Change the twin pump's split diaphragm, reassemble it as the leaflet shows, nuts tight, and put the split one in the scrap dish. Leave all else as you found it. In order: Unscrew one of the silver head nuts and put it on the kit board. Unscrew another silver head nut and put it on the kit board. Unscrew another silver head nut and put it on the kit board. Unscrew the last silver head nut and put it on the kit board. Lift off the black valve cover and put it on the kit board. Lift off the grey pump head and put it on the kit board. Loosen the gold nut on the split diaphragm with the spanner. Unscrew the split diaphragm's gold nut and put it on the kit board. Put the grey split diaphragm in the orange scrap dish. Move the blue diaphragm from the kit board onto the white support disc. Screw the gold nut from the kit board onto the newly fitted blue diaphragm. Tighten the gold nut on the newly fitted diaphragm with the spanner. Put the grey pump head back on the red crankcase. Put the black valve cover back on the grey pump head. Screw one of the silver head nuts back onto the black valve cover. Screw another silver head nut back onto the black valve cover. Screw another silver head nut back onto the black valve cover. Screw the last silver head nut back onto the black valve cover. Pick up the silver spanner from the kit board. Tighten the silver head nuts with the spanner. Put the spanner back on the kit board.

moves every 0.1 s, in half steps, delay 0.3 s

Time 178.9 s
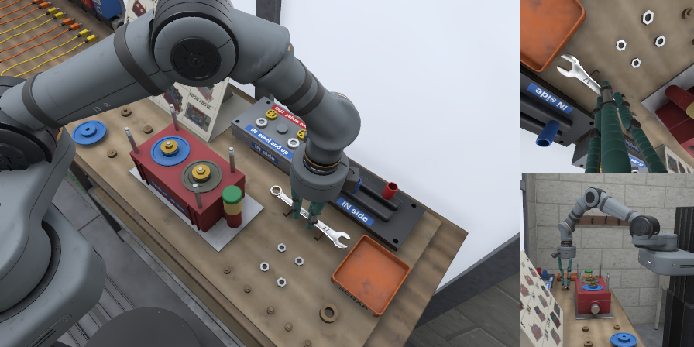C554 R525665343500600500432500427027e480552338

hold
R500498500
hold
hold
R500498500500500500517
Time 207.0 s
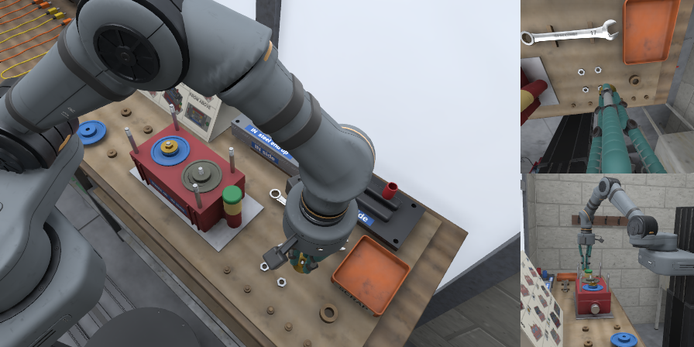C554 R521650309499600501599501489016e476540319

R500548503498500499500
R500538503
R502526501
hold
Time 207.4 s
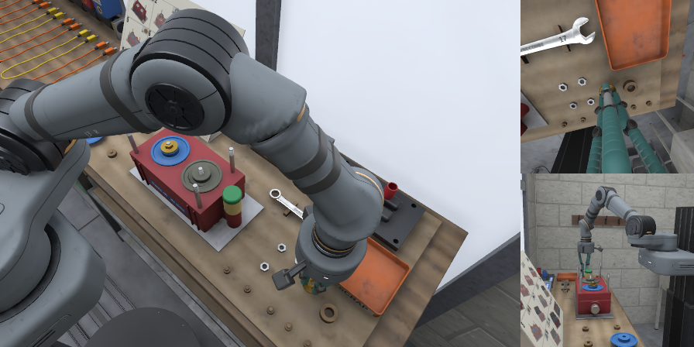C554 R526662306500600501597501477016e483549316

hold
Re490508499
R499502502
hold
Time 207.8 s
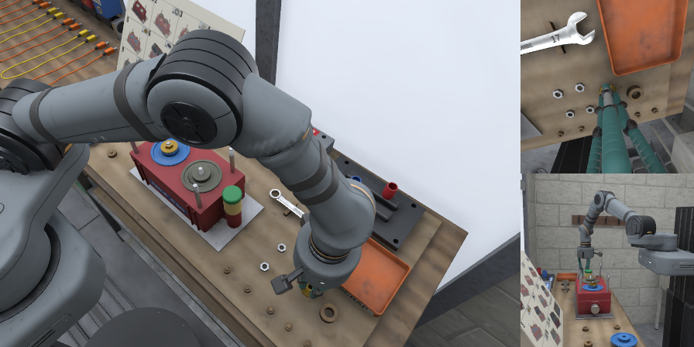C554 R526668306500600500597500478016e485553316

hold
R500500500500500500513
R500498500
hold
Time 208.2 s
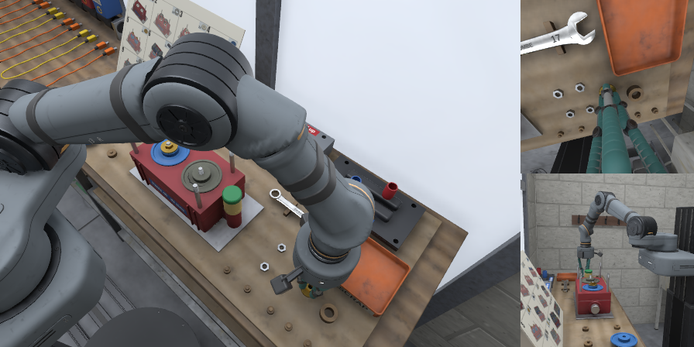C554 R526668306500600500597500478016e484554316

hold
hold
hold
hold
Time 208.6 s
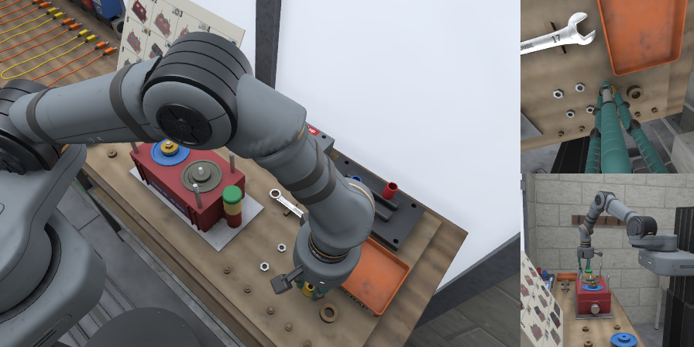C554 R526668306500600500597500478029e484554316

hold
R500480500
R499458502
R492442506
R482436514500500500504
R468430528
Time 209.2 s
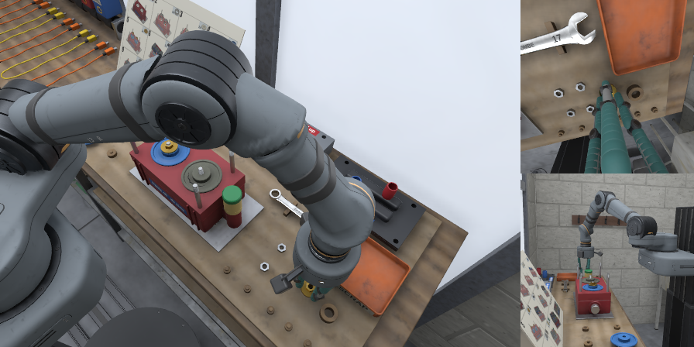C554 R526667306500600500597500477029e483552316

R452428543502498501507
R441430552
R437436556
R434440559499498502500
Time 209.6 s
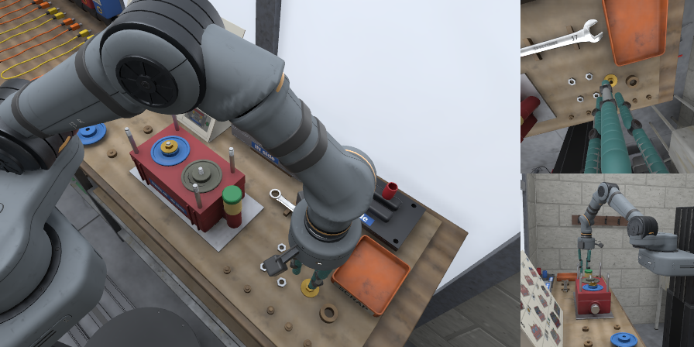C554 R522652309501600500597499477033e476542319

R433444558499498502505
R430446561500498503500
R429450563500498503504
R428454564
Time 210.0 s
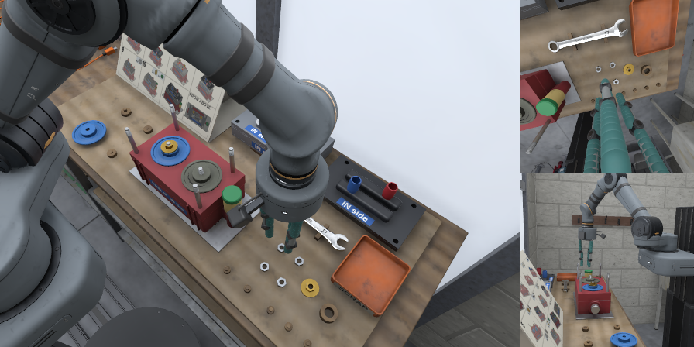C554 R509638321501600500598499479036e460530327

R425458567500498503503
R424468569
R424478569500498503503
R426496566
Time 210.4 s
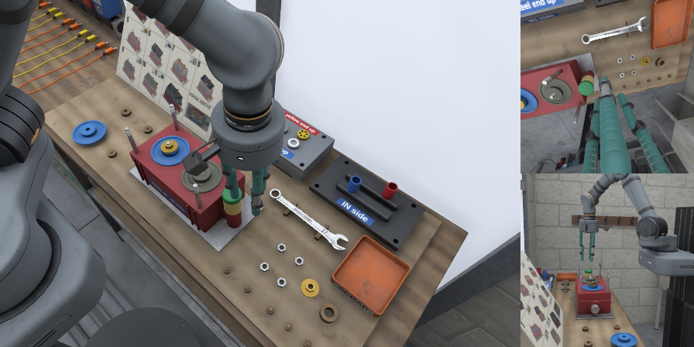C554 R493626335501600500598499480044e442521333

R433516561502498501500
R449540546
R468556530
R487552515e515520510
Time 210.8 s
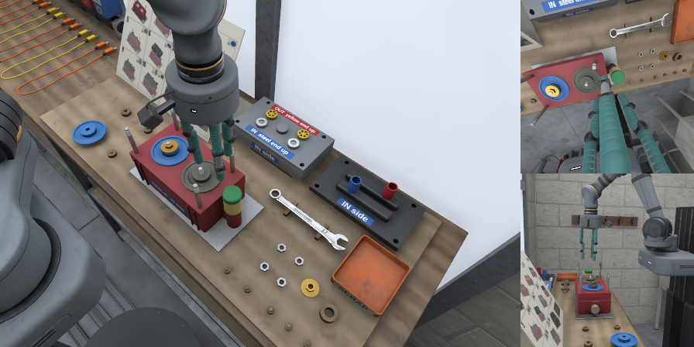C554 R477622350501600499598499481050e427517337

R496538505502500501503e510516504
R498518499
hold
hold
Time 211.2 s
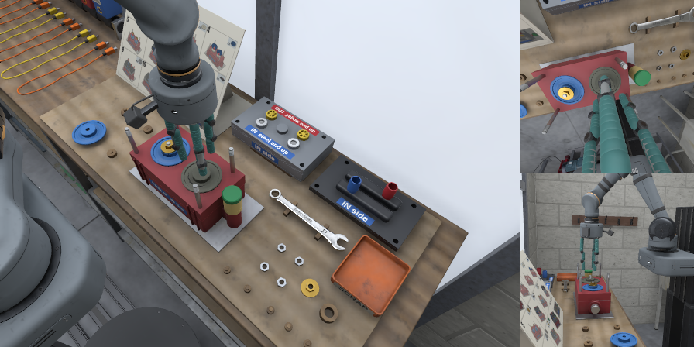C554 R469632357500600500598500482050e426520340

R500500500
hold
R500500500
hold
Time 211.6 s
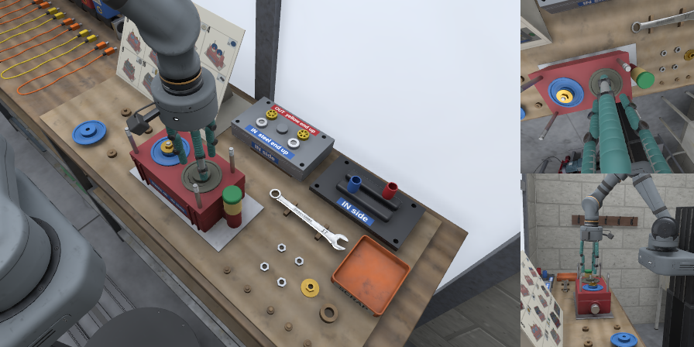C554 R469634357500600500598500482053e427521340

hold
R500512500
R500524500
R499530502
R499530502
R499528502
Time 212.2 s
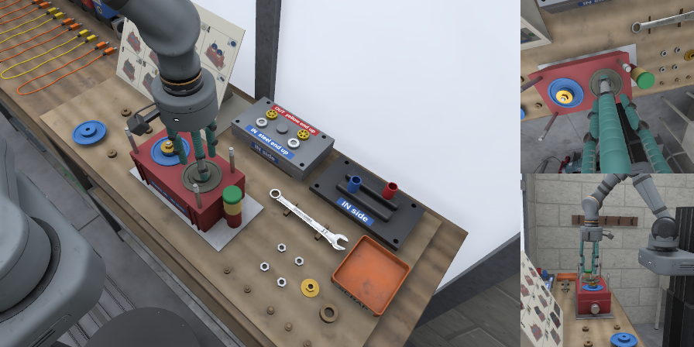C554 R469635357500600500598500482053e428521341

R500522500
hold
R500502500
hold
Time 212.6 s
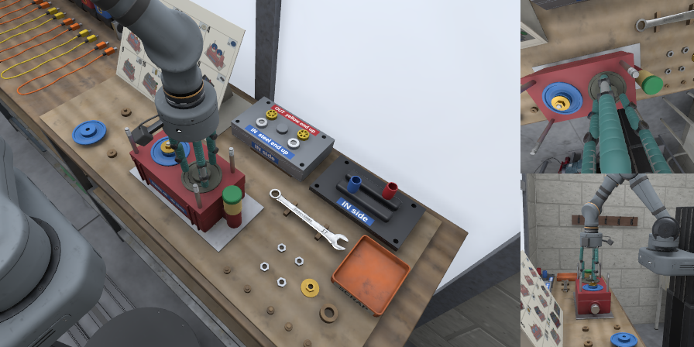C554 R469642357500600500598500482053e431524342

R500500500500500500483
R500500500
hold
hold
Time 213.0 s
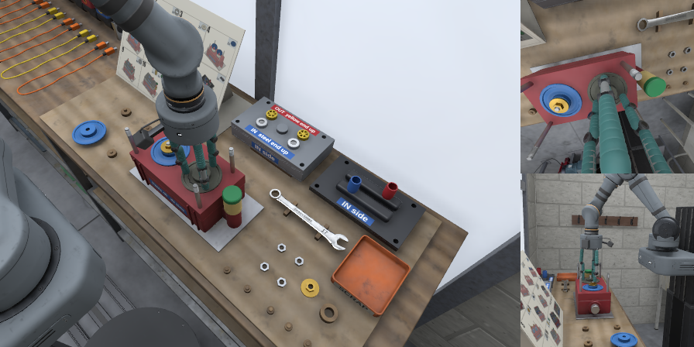C554 R469643357500600500598500482053e432525342

hold
hold
hold
R500500500500498500497
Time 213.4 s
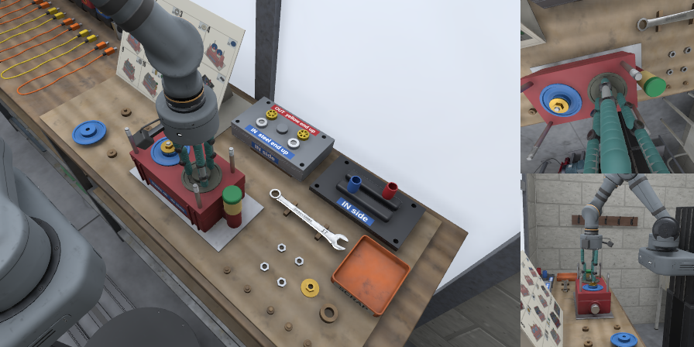C554 R469643357500600500598500482038e432525342

hold
R500500500500500500500
hold
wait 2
R500484500
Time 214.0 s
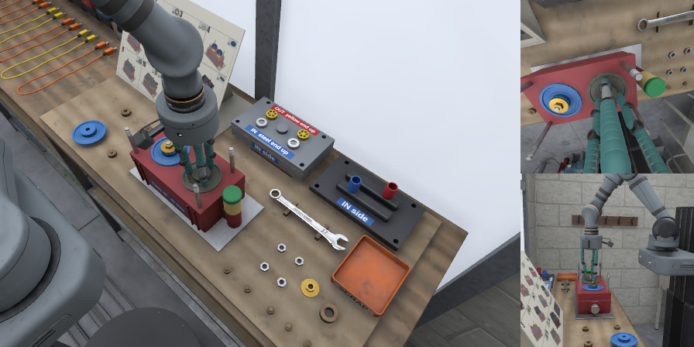C554 R469643357500600500598500482038e432525342

R500468500
R500460500
R500458500
R501444498
R505430497
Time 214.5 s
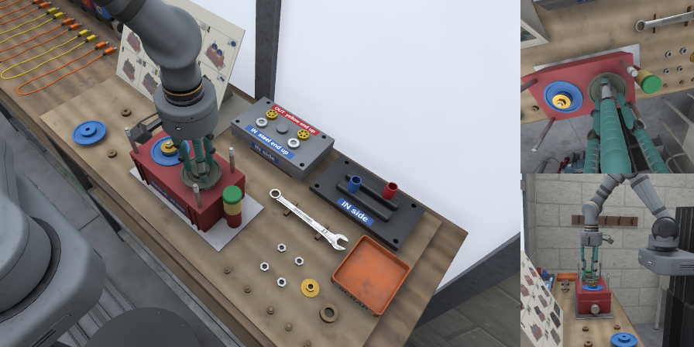C554 R469638357500600500598500483038e430523342

R516418490500504500500
R530412484500508500500
R549424474499512502500
R569440467499512502500
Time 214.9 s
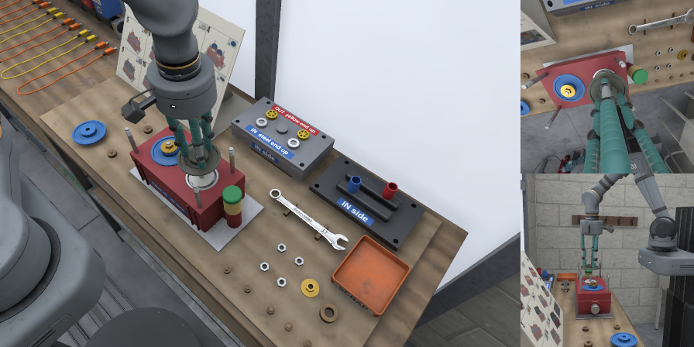C554 R469625357500600500598500482038e424518339

R583462461499512502500
R589484456500512500500
R593502454500512500500
R593512454500512500500
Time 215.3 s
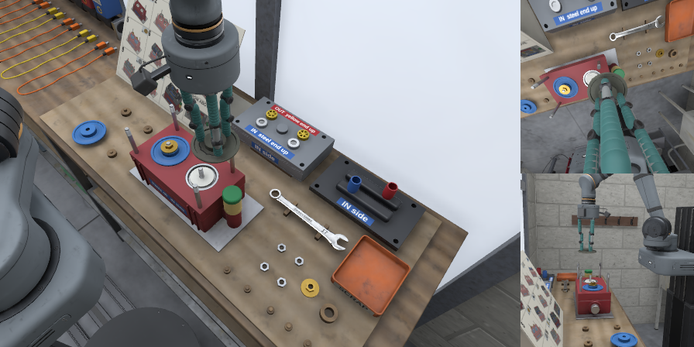C554 R481609351500600500597500474038e426516337

R591522455500510500500e582532489
R587530456501510498500
R587536456500510497500
R585538458500510497500
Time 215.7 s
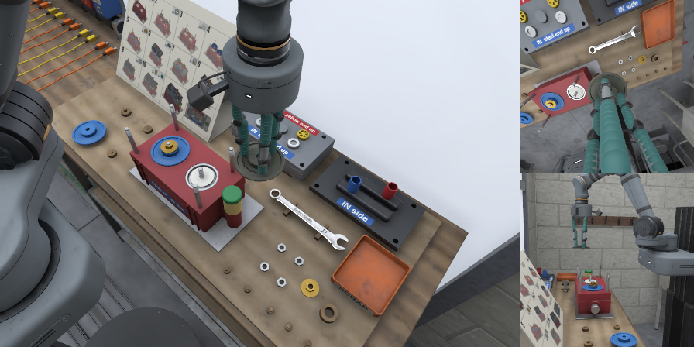C554 R501610341499600500594501465038e443519336

R585544458500510497500
R583546461500510497500
R581550459500510497500
R580552461501508498500
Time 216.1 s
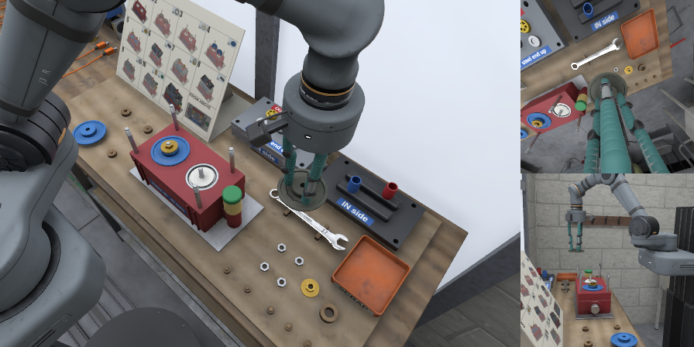C554 R520618331499600500591501458038e462527332

R580556461501510498500
R577558464500510497500
R573560466500510497500
R569562467501510496500e559568475
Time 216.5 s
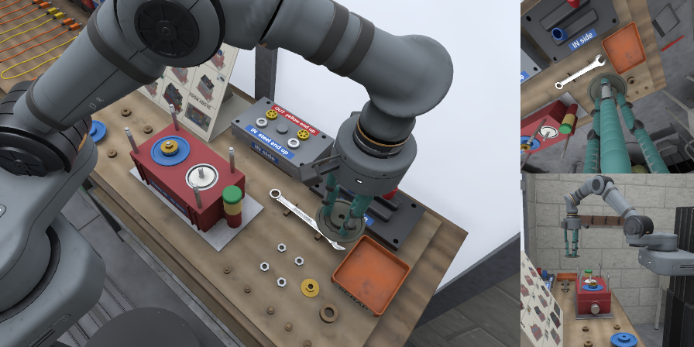C554 R538629322498600500588501452038e480537327

R561564471501510496500e550562477
R545558479500510497500e541554483
R528544490e524536491
R513532498
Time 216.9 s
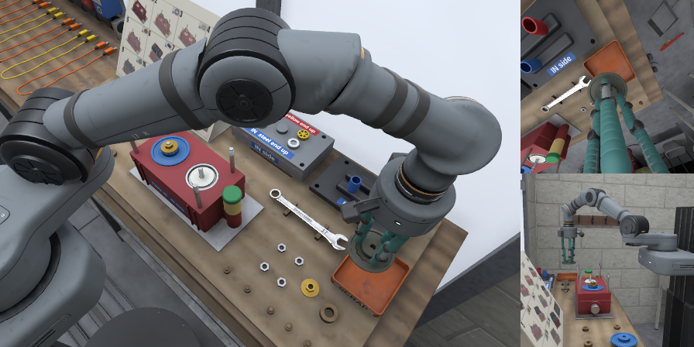C554 R553643314499600500584501445038e496550321

R502516501
hold
hold
hold
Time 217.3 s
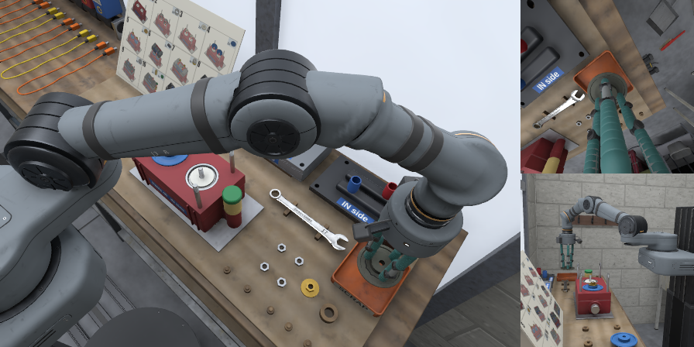C554 R558652312499600500582501442038e503559318

hold
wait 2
R500514500
R501530498
R501542498
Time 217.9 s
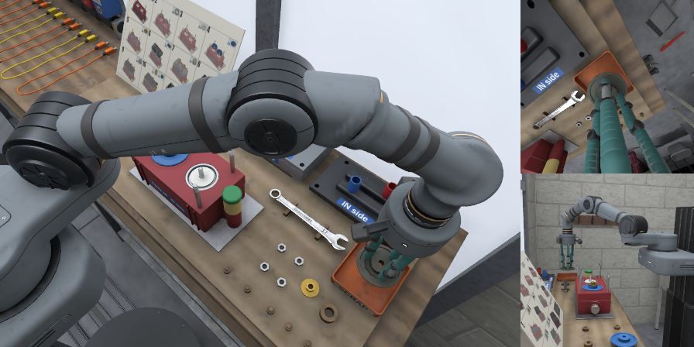C554 R558652312500600500582500442038e502559318

R501546498
R500542500
R500536500
R500526500
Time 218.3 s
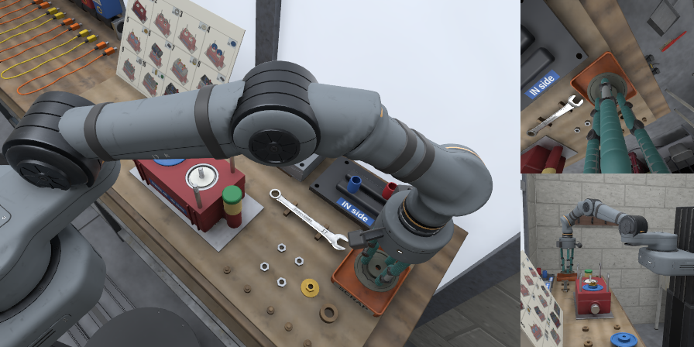C554 R558659312500600500582500442038e503562318

R500518500
R500510500
hold
hold
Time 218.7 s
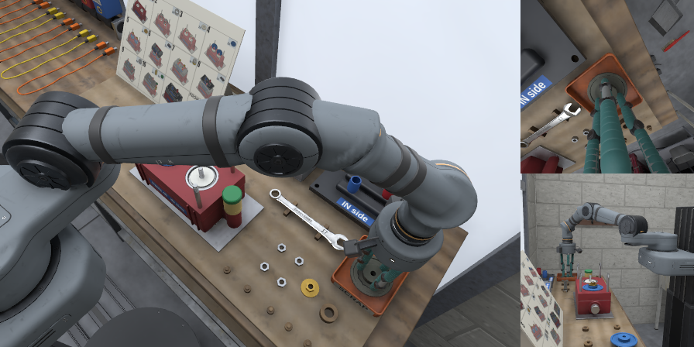C554 R558666312500600500582500442038e505567318

R500502500
R500504500
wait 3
R500500500500500500514
R500498500
R500496500
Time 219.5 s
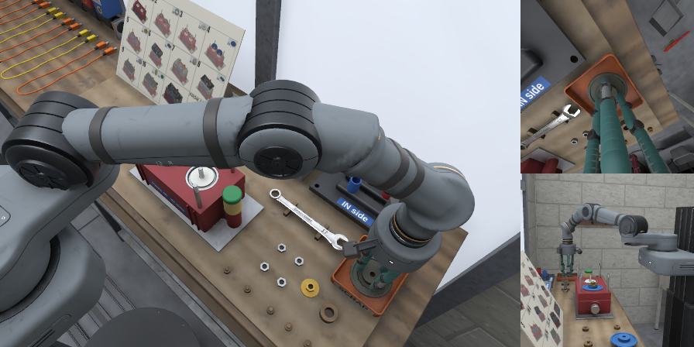C554 R558667312500600500582500442038e505568318

hold
hold
hold
hold
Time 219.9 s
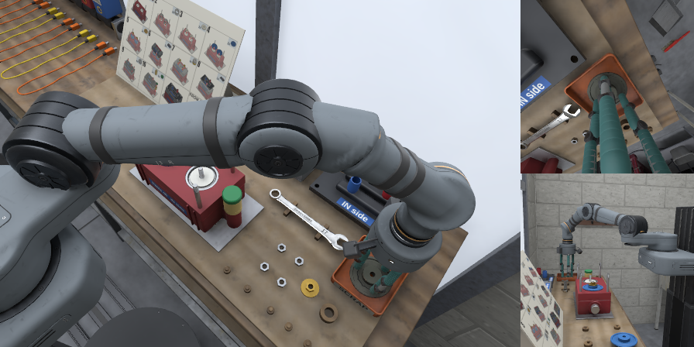C554 R558666312500600500582500442052e505568318

hold
R500480500
R499456502
R486428507
R471414515500496500500e464438514
R452414527500494500500e448436523
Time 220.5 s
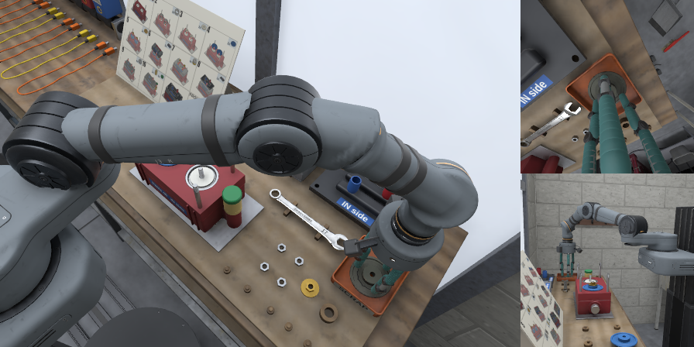C554 R558663312500600500582500443052e504567318

R434424535499492502500
R423436542499492502500
R418446545500492503500
R412452548500494503500
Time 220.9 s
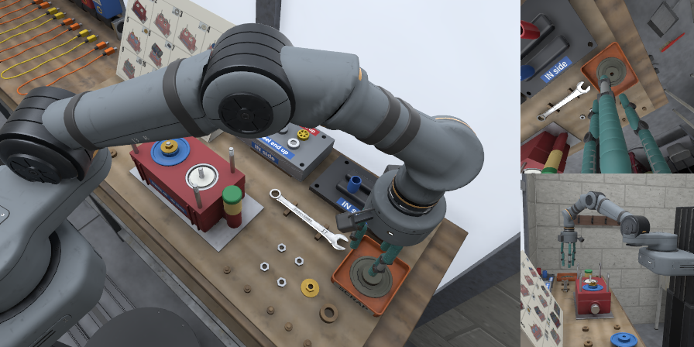C554 R551646316501600500583499445052e496554321

R410458548500494503500
R408464550500494503500
R408468550499494504500
R407470551497494503500
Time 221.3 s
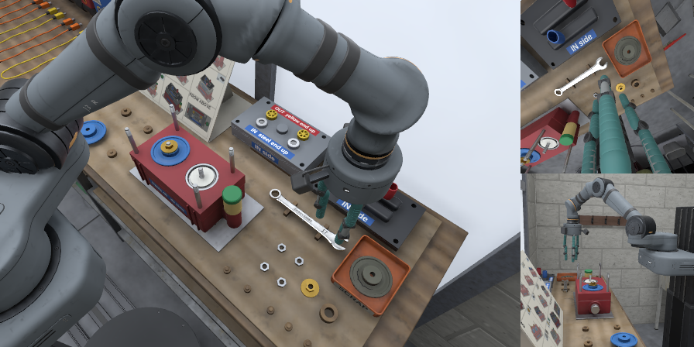C554 R532634326501600501586499450052e479540328

R407474551499494502500
R404476551500494503500
R404478551500494503500e417478515
R407482551500494503500
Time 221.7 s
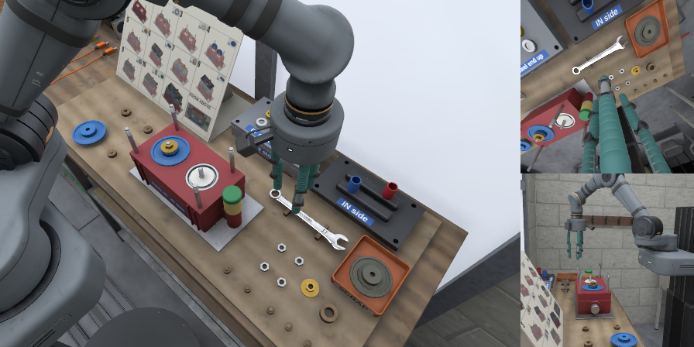C554 R513627337501600500589499454052e460530334

R403484553500494503500
R404486551500494503500
R407488551500494503500
R404490551499494502500
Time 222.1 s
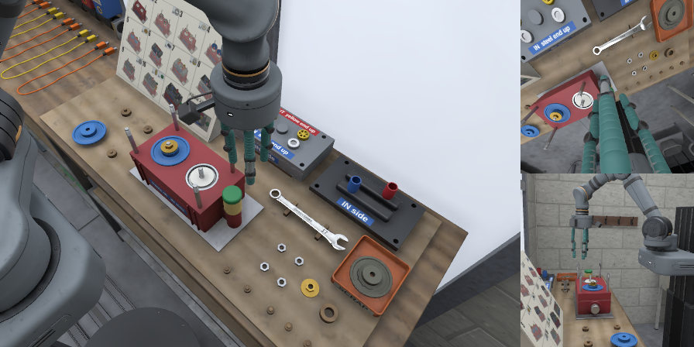C554 R492622348501600500591499458052e441523337

R404492551499494502500
R404496551
R406498553500496503500
R406500553502494501500
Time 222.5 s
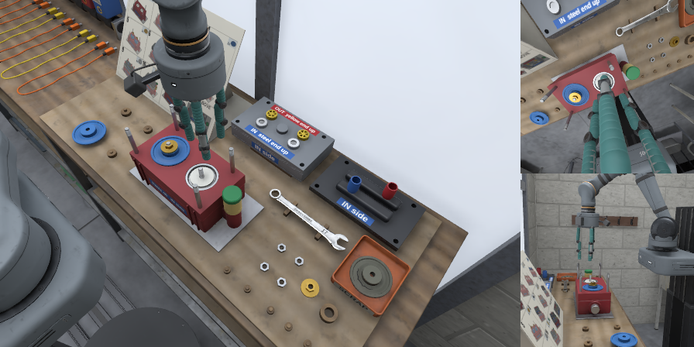C554 R471619360501600500592499462052e424518339

R404502551502494501500
R404504551500494503500
R404506551500494503500
R406512553502494501500
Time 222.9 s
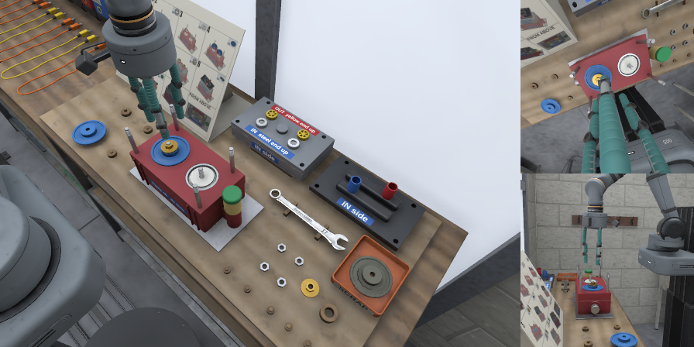C554 R450619371501600500594499465052e410516339

R406516553502494501500
R405518550502494501500e463516518
R407522551502494501500
R407528548502494501500
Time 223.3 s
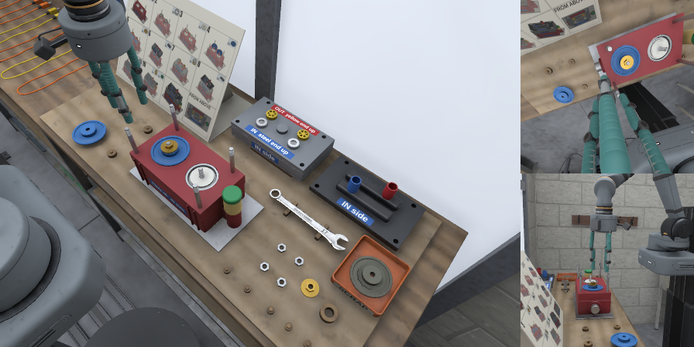C554 R429621383501600499595499469052e400516341

R410536551502492501500
R414544549502492501500
R418554545502492501500
R427564540503492503500e478530552
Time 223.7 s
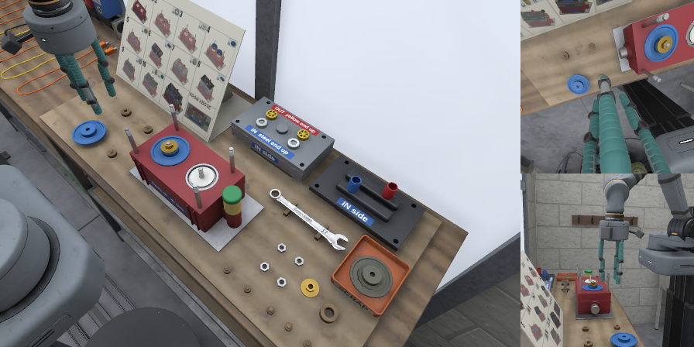C554 R408626394501600499597499474052e392520347

R439574536503492503500e481534555
R458580527e485540551
R471580517
R488562508503498500500
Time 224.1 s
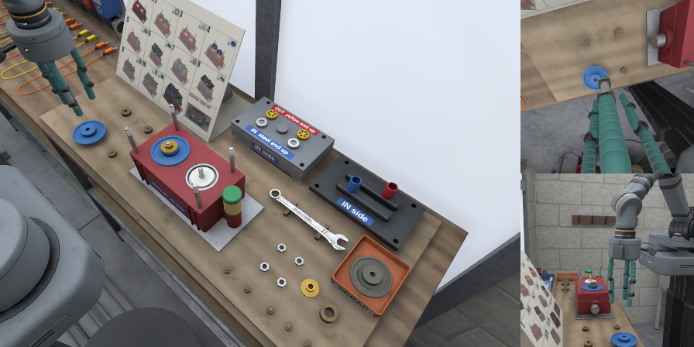C554 R391639404500600499598499480052e386527358

R499542504e501518523
R503522500e507504517
Re505500507
hold
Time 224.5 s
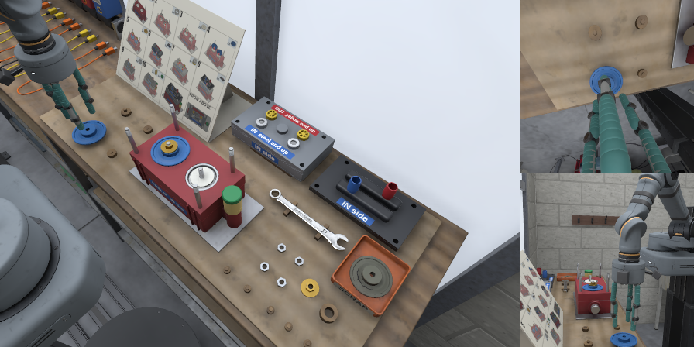C554 R385655407501600499598499482052e383536368

R500498500
hold
hold
hold
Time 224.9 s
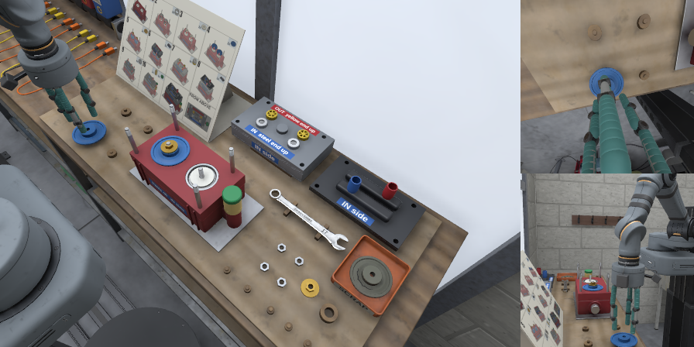C554 R386656407500600500598500482052e383536370

hold
R502512501
R503524500
R503530500
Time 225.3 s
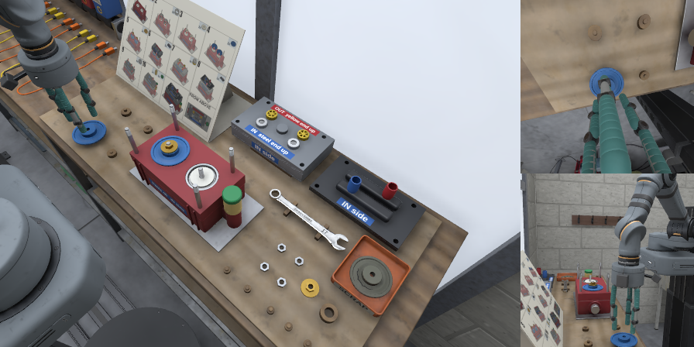C554 R386656407500600500598500482052e383536370

R502530501
R502526501
R500520500
R500510500
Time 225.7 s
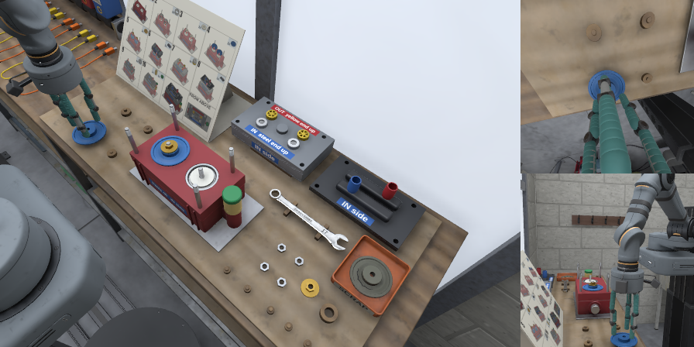C554 R386662407500600500598500482052e384539372

hold
hold
R500500500500500500484
hold
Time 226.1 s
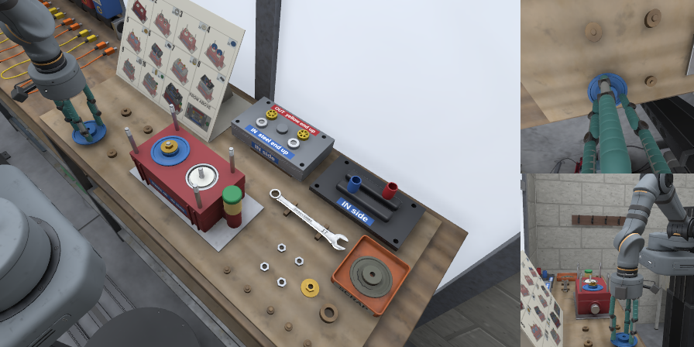C554 R386665407500600500598500482052e384542374

hold
hold
hold
hold
hold
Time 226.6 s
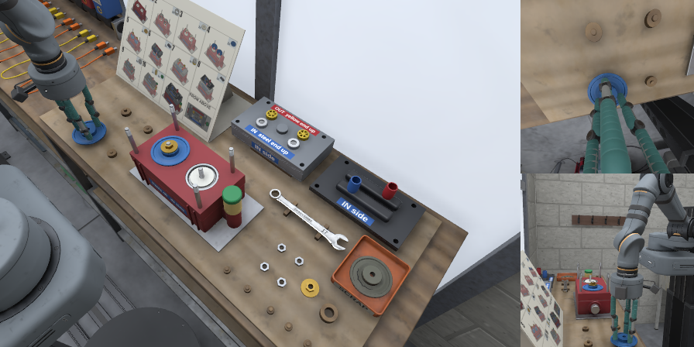C554 R386665407500600500598500482040e384542374

R500500500500500500497
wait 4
R500484500
R500466500
R501452498
R505442497
